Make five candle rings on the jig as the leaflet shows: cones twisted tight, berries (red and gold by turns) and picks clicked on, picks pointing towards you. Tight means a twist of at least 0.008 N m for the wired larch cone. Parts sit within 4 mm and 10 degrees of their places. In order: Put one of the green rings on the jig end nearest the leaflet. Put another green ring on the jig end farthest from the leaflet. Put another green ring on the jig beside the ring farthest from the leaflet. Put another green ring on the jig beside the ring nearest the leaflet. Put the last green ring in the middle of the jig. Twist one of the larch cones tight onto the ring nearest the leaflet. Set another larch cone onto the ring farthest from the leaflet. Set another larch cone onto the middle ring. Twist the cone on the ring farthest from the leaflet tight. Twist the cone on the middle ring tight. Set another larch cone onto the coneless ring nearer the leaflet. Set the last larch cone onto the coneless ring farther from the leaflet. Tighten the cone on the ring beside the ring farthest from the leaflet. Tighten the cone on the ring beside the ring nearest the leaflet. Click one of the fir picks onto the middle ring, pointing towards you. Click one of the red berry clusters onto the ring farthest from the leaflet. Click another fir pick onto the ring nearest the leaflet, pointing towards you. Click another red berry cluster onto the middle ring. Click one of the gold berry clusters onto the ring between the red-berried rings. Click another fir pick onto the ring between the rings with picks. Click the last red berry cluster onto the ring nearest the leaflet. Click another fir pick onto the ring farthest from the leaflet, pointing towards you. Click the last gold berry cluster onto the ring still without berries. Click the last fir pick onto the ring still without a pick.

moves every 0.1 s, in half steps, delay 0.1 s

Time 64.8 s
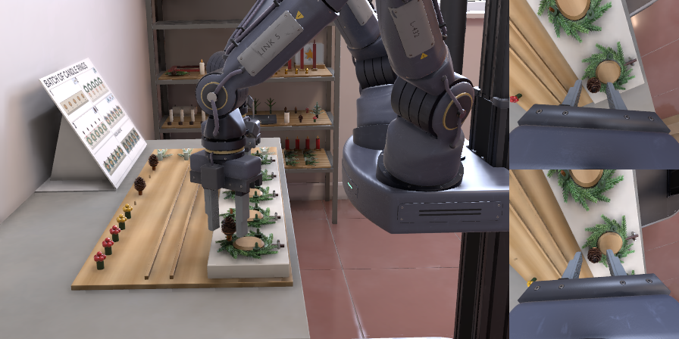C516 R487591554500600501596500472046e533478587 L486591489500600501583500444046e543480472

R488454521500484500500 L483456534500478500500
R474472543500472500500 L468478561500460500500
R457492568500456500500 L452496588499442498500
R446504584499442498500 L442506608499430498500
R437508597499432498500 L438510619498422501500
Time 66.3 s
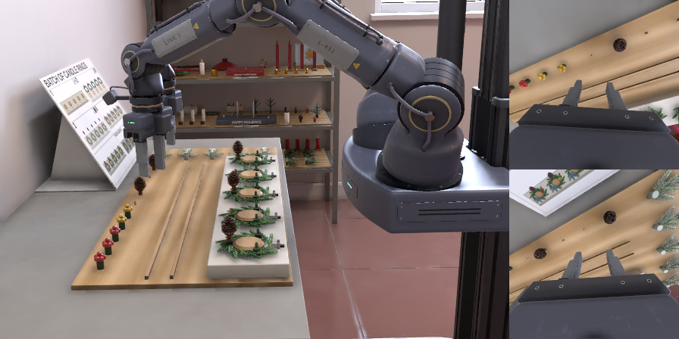C516 R444588616500600500533500594046e512492632 L444587564501600500540500592046e505499526

R464514556500458500500 L460514571499450503500
R480518529500476500500 L476516539499470503500
R493518510 L490520518501486502500
R500512500501498502500
L501504497
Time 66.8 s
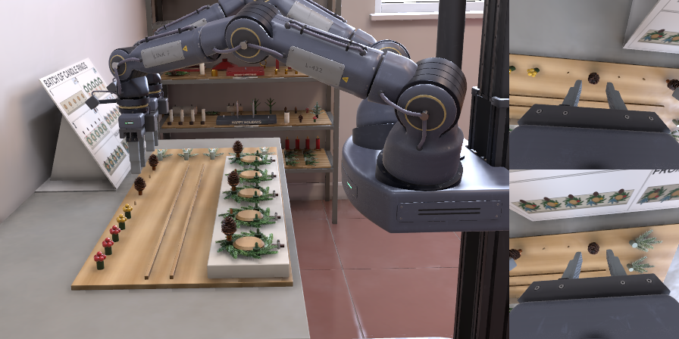C516 R435592628501600500502500600046e507502638 L434592581500600499502501600046e501515542

R502498499
hold
hold
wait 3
R503498497 L503498497
hold
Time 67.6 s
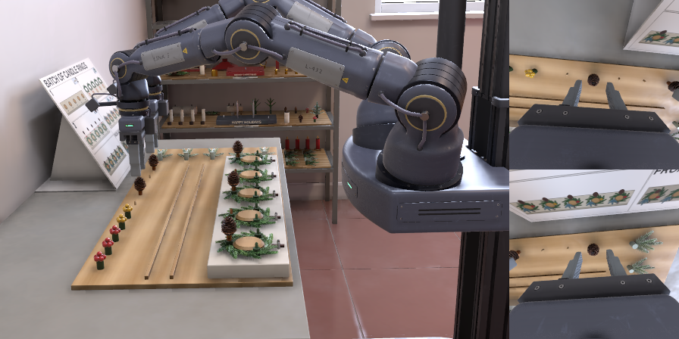C516 R435593628500600500502500600046e507502638 L434593581500600500502500600046e501515542

hold
L501498497
hold
R501500497
R503510497e494512507 L504510498
R503522497 L504524498
R504534498 L504536498
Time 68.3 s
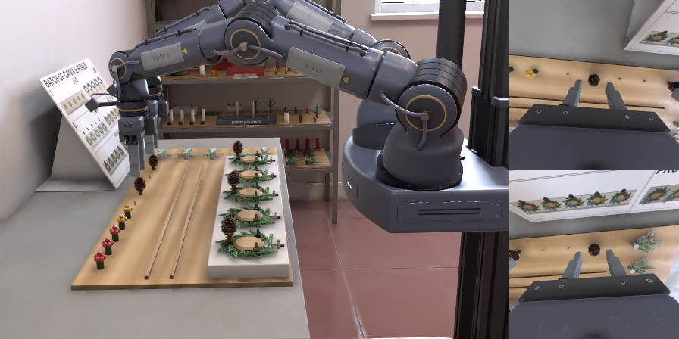C516 R435593628500600500502500600046e506502638 L434593580500600500502500600046e500515542

R503538497 L504538498
R504534498 L504534498
R502526499500500500474 L504524498502500499474
R502516499 L502516499
R502506499 L501506497
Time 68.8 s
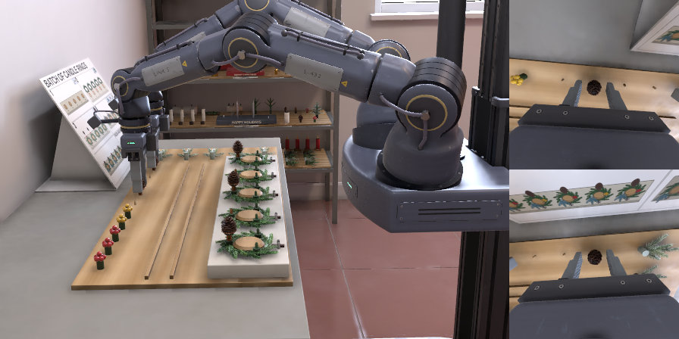C516 R435603628500600500502500600046e504507639 L435602580500600500502500600046e499520542

L502500499
hold
R502498499
hold
R502498499500500500493
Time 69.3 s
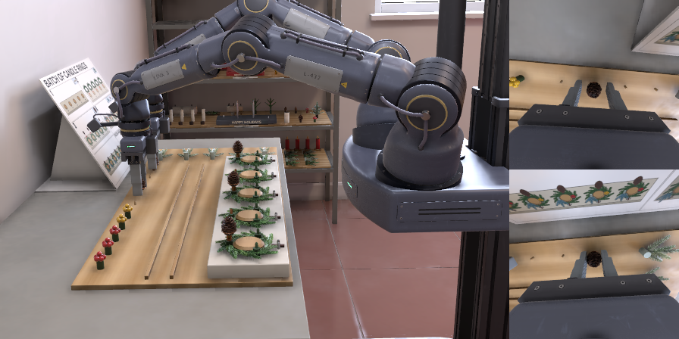C516 R435604628500600500502500600026e504507639 L434604580501600500502500600046e499520542

R502498499500500500504
hold
hold
R502482499 L503484497500500500493
R505466496501496502500 L505470496500498500504
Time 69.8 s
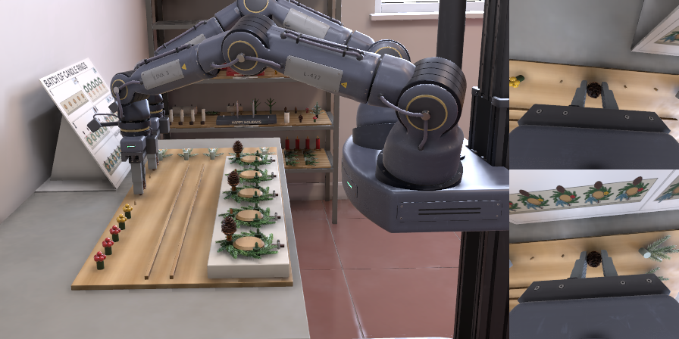C516 R435603628500600500502500600026e504507639 L434603580501600500502500600026e499520542

R513458490501482502500 L512462488501488502500e501470484
R524462480500466500500 L522464477500476500500
R540472466500442500500 L536470459500454500500
R552480456500422500500 L549478444500436500500
R561484450500410500500 L559482431500422500500
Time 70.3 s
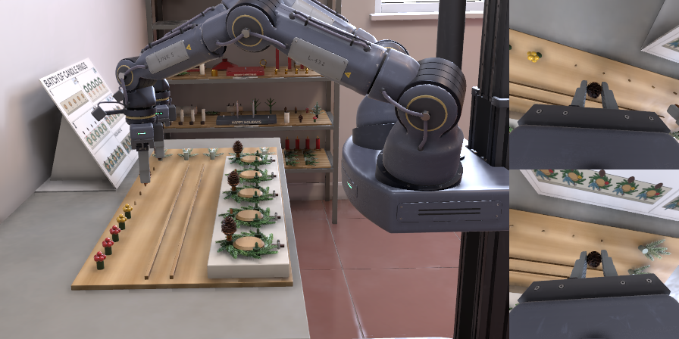C516 R441595623499600500469500595026e508500640 L440595574500600500477500597026e502509537

R564484448502404499500 L564484424500414500500
R566486448500400500500 L568484423500410500500
R566486448500400500500 L570486422500410500500
R566486448500400500500 L570486422499410498500
R566484448502400499500 L569486424499410498500
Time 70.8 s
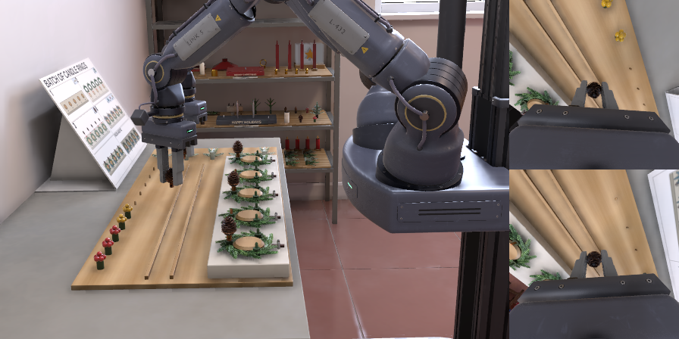C516 R458591610499600500407499536026e516491643 L457591555499600500415499552026e513488527

R566486448500400500500e515490513 L568484423500410500500
R566486448500400500500 L569484424500410500500
R565486450500402500500 L569486424500410500500
R564486448500402500500 L567486425500412500500
R560488453500408500500 L560486433500422500500
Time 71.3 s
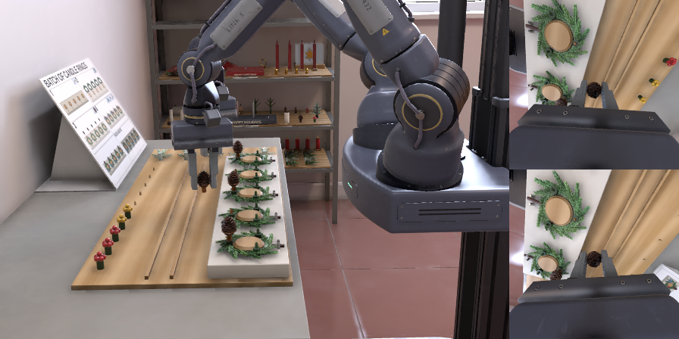C516 R476588596499600500415499448026e520487645 L475588535499600500404499472026e528474522

R556488454502414499500 L551488439499428498500
R549494462502428499500 L543496450499442498500e526484484
R536502473499448498500 L533504463500458500500
R521512484499468498500 L520512477500474500500
R510516493500486500500 L509516491
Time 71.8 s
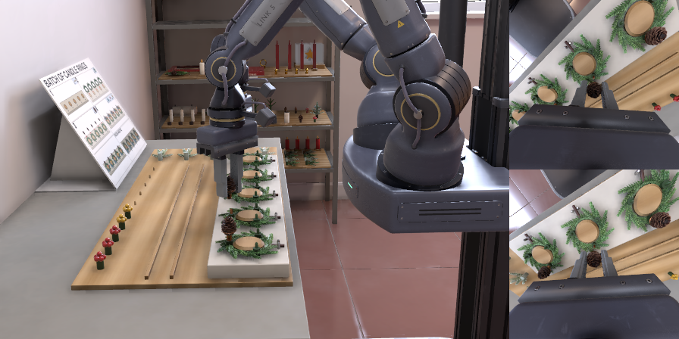C516 R488587587500600500464500407026e521486644 L487587522499600500432500426026e537468518

R504512498 L502512499500498500500
hold
L503498501
hold
hold
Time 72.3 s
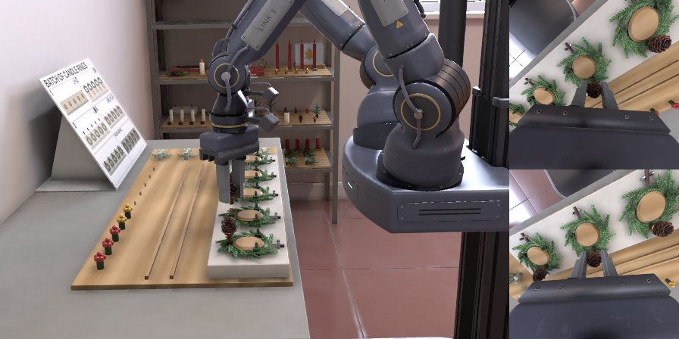C516 R488589586500600500467500406026e519487644 L487589521499600500434500425026e536469518

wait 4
R501500502 L501500502
hold
hold
hold
R500504500500498500500 L501504502496500502500
R499512503 L499510503495500504500
R499516503 L499514503
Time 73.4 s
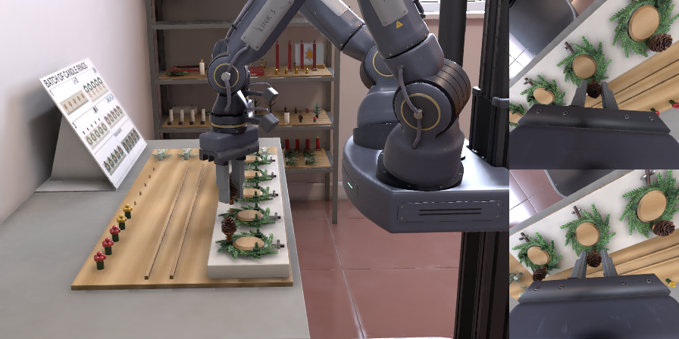C516 R488589586500600500467500406026e519488644 L487590522499600500434499425026e536469519

R503514501500500500507 L500514500498500501507
R502512499 L502514499
R502510499500508500500 L502510499500508500500
R502506499500550500500 L502506499500550500500
R502502499500596500500e505486482 L502502499497594499500
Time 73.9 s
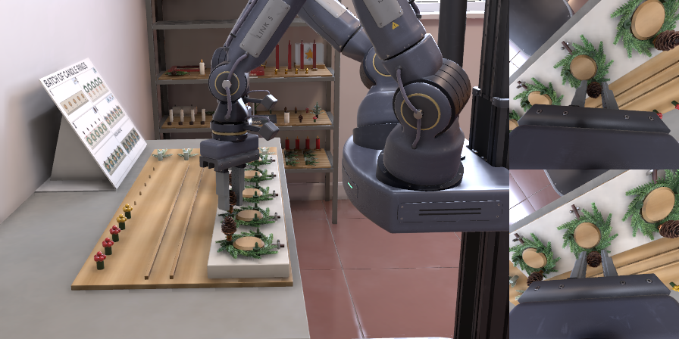C516 R488593587500600500465500406026e517489643 L486593522498600498432497427026e533470521

R503502501500618500500 L500502500497616497500
R503502501500622500500 L501502502497622497500
R503502501501622502500 L501502502498622496500
R502502499501624502500 L503502501498624496500
R502502499500626500500 L503502501497626497500
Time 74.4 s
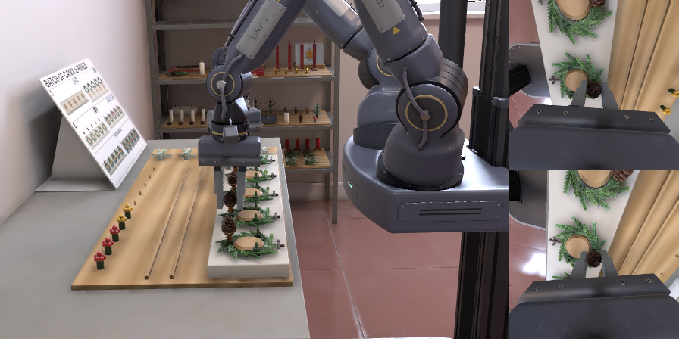C516 R488593587500600500403500477026e520484637 L486593522498600498401498516026e532471511

R502502499500622500500 L503502501497622497500
R503502501500624500500 L503502501497624497500
R503502501500624500500 L504502500498624496500
R502502499500626500500e509488467 L504502500497626497500e493516457
R500502500500626500500 L504502500497626497500
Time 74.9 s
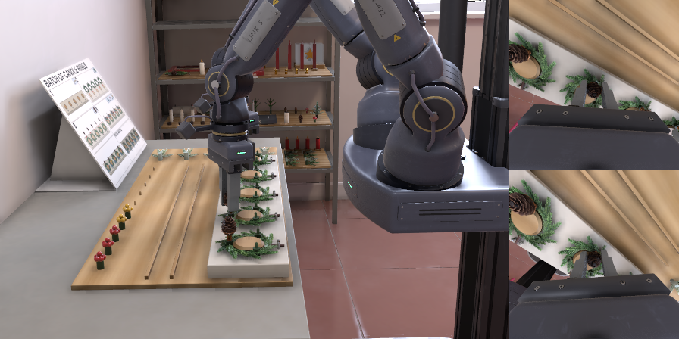C516 R488594587500600500437500578026e524478627 L486593522497600498471501596026e531473501

R500502500500622500500 L504502498497622497500
R501502502501624502500 L504502498497624497500
R501502502501626502500 L504502498495626498500
R503502501501626502500 L503500501495624498500
R501502502500626500500 L503500501497624497500
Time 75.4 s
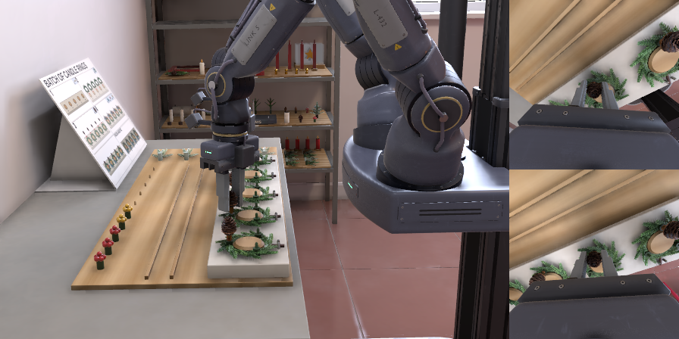C516 R488594587500600501543499590026e527475617 L487594522497600498574503567026e530477491

R501502502498624501500 L502500499497624497500
R501502502501624502500 L502500499497624497500
R503502501501624502500 L502500499497622497500
R503502501501624502500e512500455 L502500499497622497500
R503502501500614500500 L502500499497612499500
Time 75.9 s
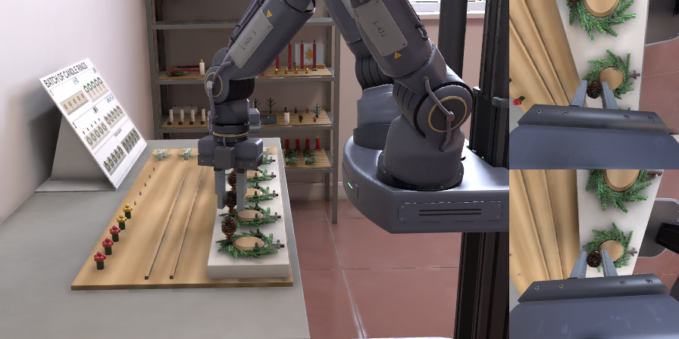C516 R488594587500600501600500499026e532473605 L487594522498600498592501461026e529481484

R501502502500576500500 L503500501499574498500
L503500501500528500500
hold
hold
R502502499501500502512 L501500502499498498512
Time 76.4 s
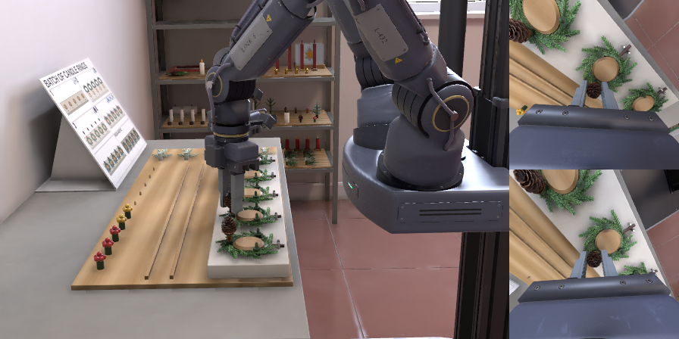C516 R488594587500600501585500447026e534473600 L487594522497600498558500418026e529484480

hold
L501500502500500500500
R501502502
hold
R503498501
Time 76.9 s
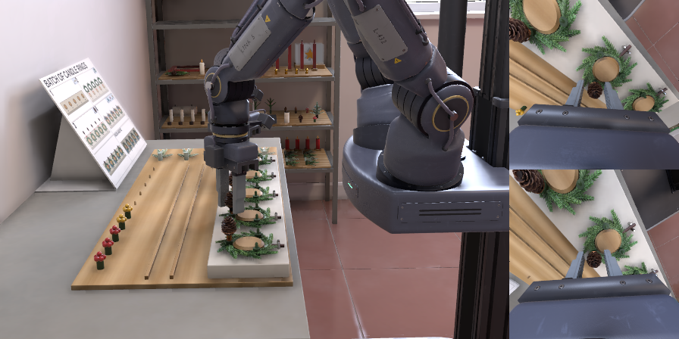C516 R488594587500600501585501447038e534473599 L487594522498600498558500419038e529484480

R503498501498492501500 L502498499500492500500
R503498501499452498500 L503498501501450502500
R503500501499406498500 L501498502502406504500e501488517
R500498500500382500500 L501498502502382504500
R500498500500378500500 L503500501503378501500
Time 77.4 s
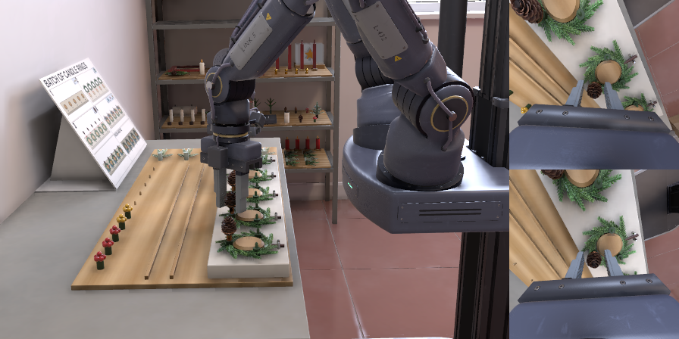C516 R488594587500600501598500479038e532473604 L487594522497600498582501443038e529482482

R503498501500380500500 L503498501503380503500
R503500501500378500500 L501498502502376504500
R503500501500378500500 L501498502502376504500
R500500500499378498500 L501500502503378503500
R500498500499380498500 L501500502503380503500
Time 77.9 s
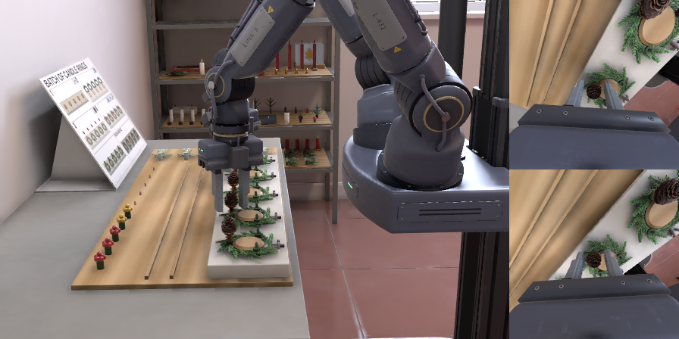C516 R488594587500600501560500580038e528474615 L487594522497600498586504551038e530478491

R503498501500378500500 L501498502503378503500
R503498501500378500500 L500498500503378503500
R503500501500378500500e482520543 L502498499503378501500e501492526
R502500499500378500500 L500498500503378503500
R503500501500378500500 L502500499503378503500
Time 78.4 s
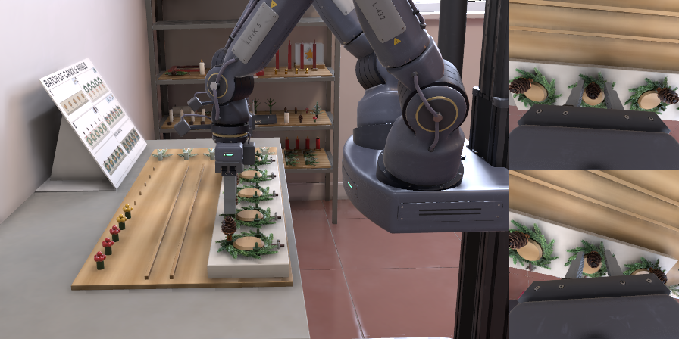C516 R488594587500600500455500589038e524478626 L486594522498600498492502600038e531474499

R503498501500380500500 L502500499503380503500
R503500501500380500500 L503498501501380502500
R502500499500378500500 L503498501501378502500
R503500501502378499500 L502498499503378503500
R503498501502378499500 L501498497504378505500
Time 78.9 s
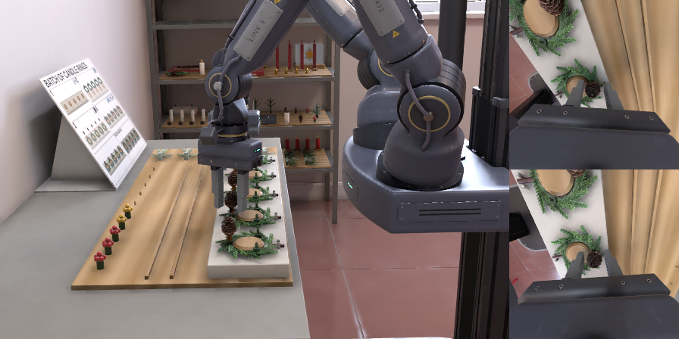C516 R488594587500600500400500498038e520483635 L486594522498600497407499536038e531472509

R502498499500378500500 L502500499502378504500
R500498500500378500500 L503500501501378502500e500498544
R501500502500386500485 L503498501503386503485
R502500499500428500500 L502498499503430503500
R502500499500470500500e494512511 L502498499501472502500
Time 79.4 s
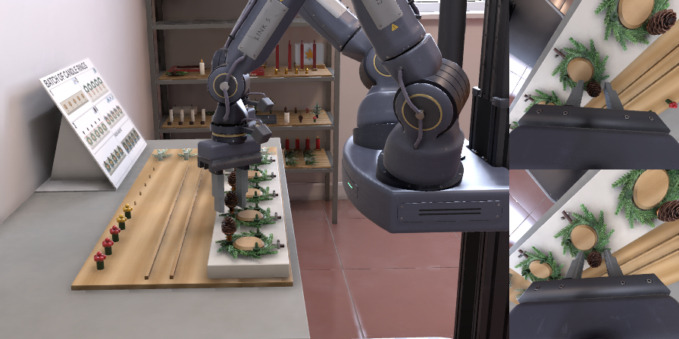C516 R488594587500600501455500410038e517489643 L486594522498600498425497434038e532471520

R502498499
hold
hold
hold
hold
R502498499500550500500 L502500499499550498500
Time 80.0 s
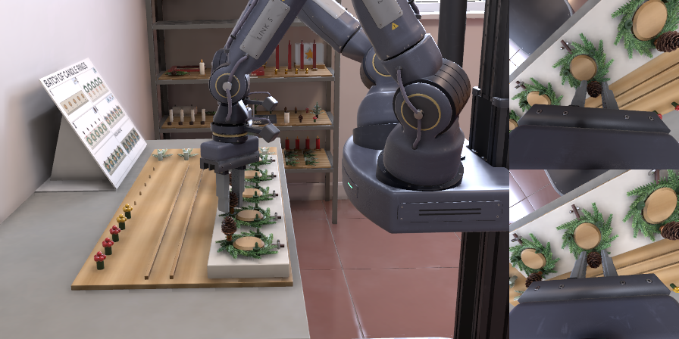C516 R488594587500600501468500405026e517490644 L486594522497600498434497425026e533471521

R502500499500600500500 L500500500497600497500
R501500497500622500500 L500500500497620497500
R502500499500624500500 L500500500497622497500
R501500502500622500500 L502500499497622497500
R501500502501620502500 L502500499499620498500
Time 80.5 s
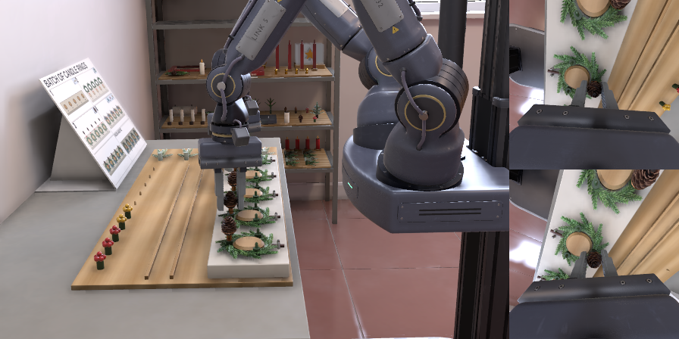C516 R488594587500600500409500458026e519485638 L486594522498600498400498496026e532471513

R502500499501620502500 L501500502499620498500
R502500499500622500500e509484472 L501500502497622497500
R502500499500622500500 L501500502497622497500
R500500500500622500500 L500500500497622497500
R502500499501620502500 L502500499497620499500
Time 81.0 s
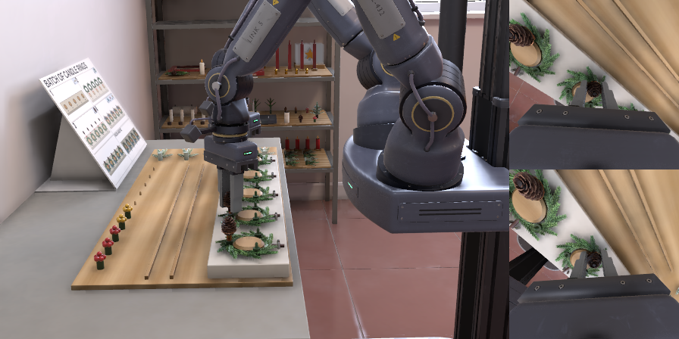C516 R488594587500600500423500564026e522480630 L487594522498600498453501588026e531473502

R500500500501622502500 L503502501497620497500e494516459
R503500501500624500500 L504502500497624497500
R501500502498622501500 L503502501498622496500
R501500502501620502500 L503500501497620497500
R501500502501624502500 L503502501497624497500
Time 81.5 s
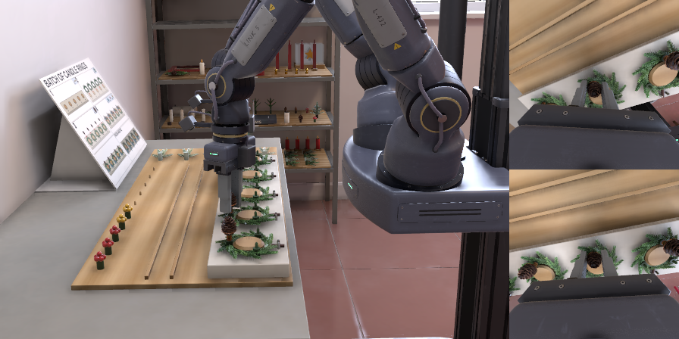C516 R488594587500600500523500597026e526476620 L486594522497600498558503581026e530477492

R502500499500620500500 L504502500497620497500
R502500499500622500500 L504502498497622497500
R502500499500620500500e510496460 L503500501497622497500
R501500502501622502500 L503500501497624497500
R501500502501620502500 L500500500497620497500
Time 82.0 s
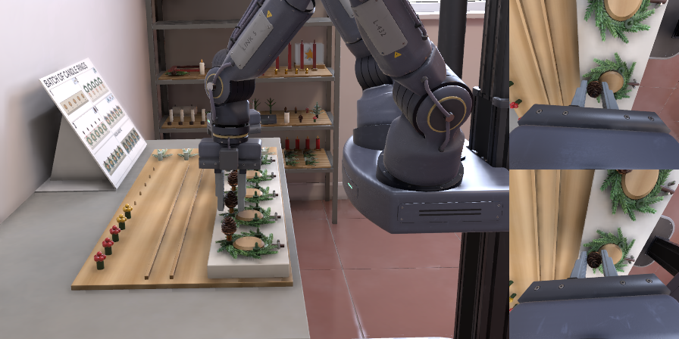C516 R488594586500600501598499520026e530474608 L487594522498600498598502482026e529481485

R501500502499612503500 L502500499497612497500
R503500501498572501500 L502500499499572498500
R503500501500528500500 L504500500500528500500
hold
hold
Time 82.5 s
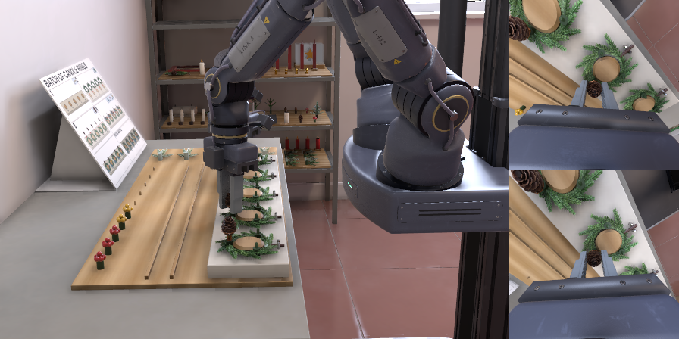C516 R488595587500600500585500447026e533473599 L486595522498600498559500419026e529484480

R503498501500500500520 L503498501500500500520
hold
hold
hold
hold
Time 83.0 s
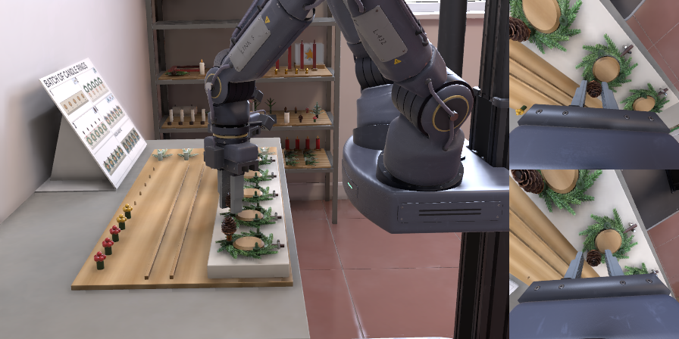C516 R488594587500600501585500447046e534473599 L487594522497600498558500419032e529484480

hold
hold
hold
R503484501 L503482501
R503468501500500500484 L503464501500500500492
R503452501 L500446500
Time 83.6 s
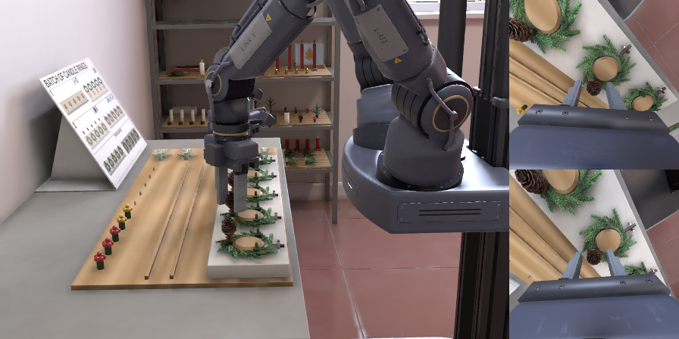C516 R488592587500600501585500447046e534473600 L487592522497600498558500419046e529483480

R502444504500498500500 L497438497500494500500
R506450517500484500500 L484450490500478500500
R511466534500468500500 L470470483500458500500
R517486556500448500500 L452492472502436499500
R523496575500430500500 L439506462503418501500
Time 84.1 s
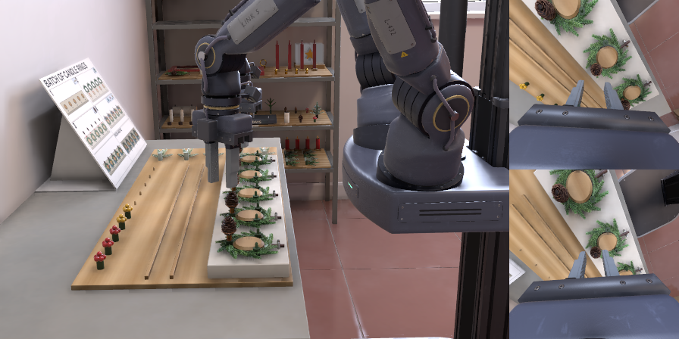C516 R489581592500600500593500462030e542467607 L482581519498600498575500434038e536479480

R527502587500418500500 L432514457503410501500e467524500
R530502594500412500500 L431514455501404502500e461528502
R531502596500408500500 L430516453501402502500
R530502594500408500500 L429516456501404502500
R530504594500408500500 L426516455503402501500
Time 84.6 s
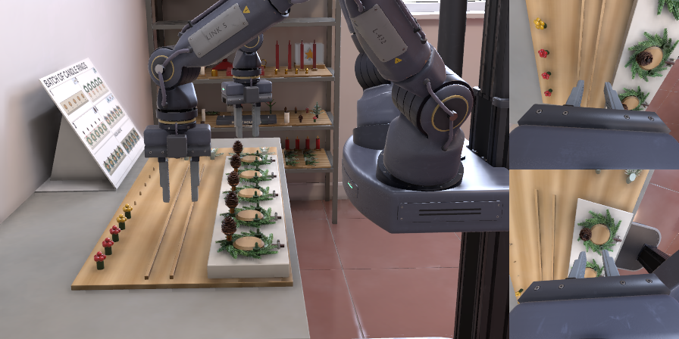C516 R496582616499600500592501538030e546465627 L463585506499600499599501514038e527485481

R530506594502408499500 L428514454503402501500
R530510594502410499500 L430514453500404500500
R530516590500412500500 L429514456500406500500
R527526582500418500500 L432514457501408502500
R523536573500428500500 L436514457501412502500
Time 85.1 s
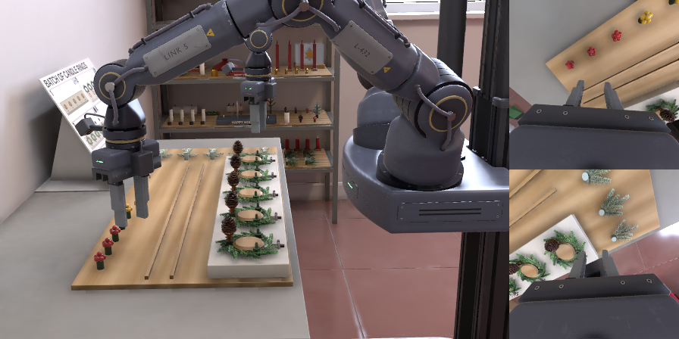C516 R503585640499600499535501594030e553466643 L444589494500600500551500586038e515495485

R517544552502448499500 L447516465500428500500
R512548532502468499500 L460518474500444500500
R507540515500484500500 L477520484498466501500
R503526505 L492520493498486501500
R503512501 L499512498
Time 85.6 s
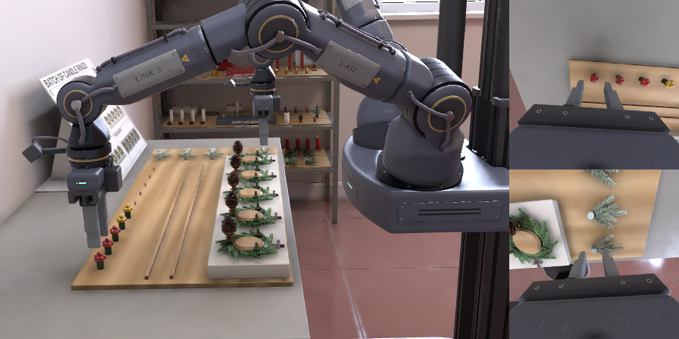C516 R506596650500600499501501600030e547470649 L433594487501600500502500600038e506506488

L502504499501500502500
hold
hold
hold
R501508497 L501514502
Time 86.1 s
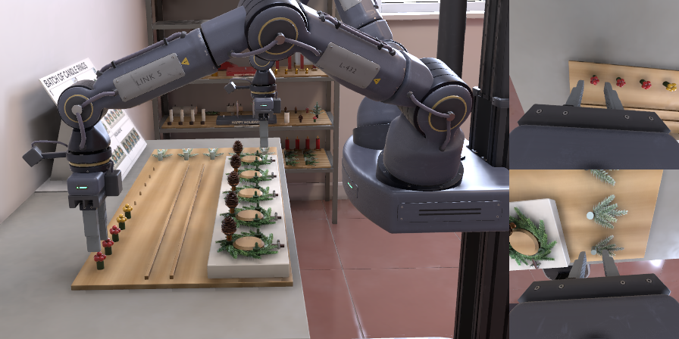C516 R506597650500600499501501600030e546471649 L433595486500600500502500600038e506507488

R503518497503500501500 L502528504
R504524498 L501536502
R502522499500500500478 L503532501500500500472
R503514501 L503524501
R503506501 L502510499
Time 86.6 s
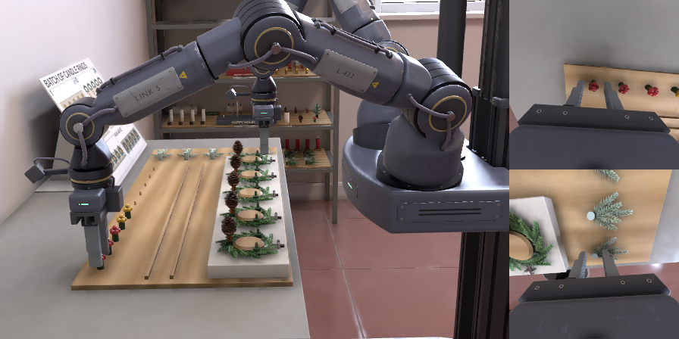C516 R506602650500600500502500600030e541473649 L433603487500600500502500600038e504511488

hold
hold
R500500500
R500500500500500500497
R500500500500500500497
R502500499500500500497
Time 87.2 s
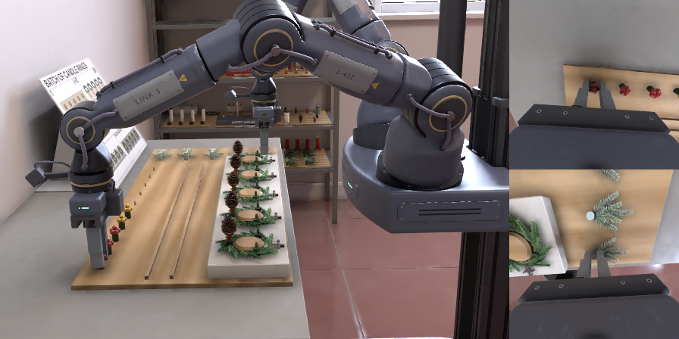C516 R506603650500600500502500600011e541473649 L433604487500600500502500600020e504511488

R502500499501500502497
R502500499501500502497
R502500499500500500497
R503500501499500498497
R503500501500500500497
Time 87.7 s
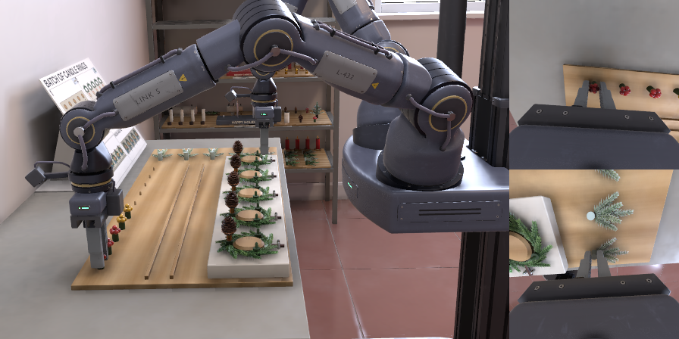C516 R506603650500600500501500600011e541473649 L433604487500600500502500600020e504512488

R500496500500500500497
R502482499500500500497 L503488501
R502462499500500500497 L503476501
R502434499 L512464501
R500414496500502500500 L523458503
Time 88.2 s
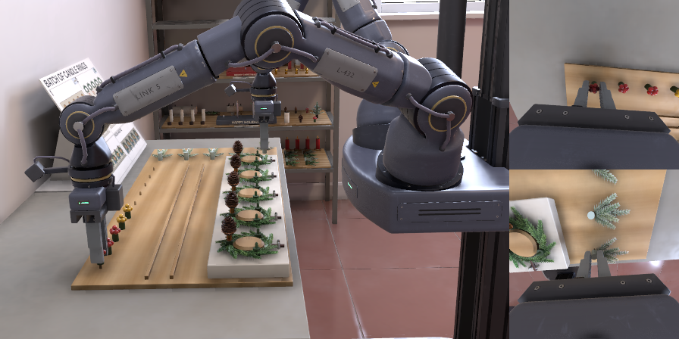C516 R506597650500600500501500600011e544471648 L433601487500600500502500600020e504510488

R500418476500512500500 L544456504e533450485
R498434448500522500500 L563460508
R494452410500538500500 L582462511
R490468382500552500500 L592460513
R490484368500558500500 L595460511
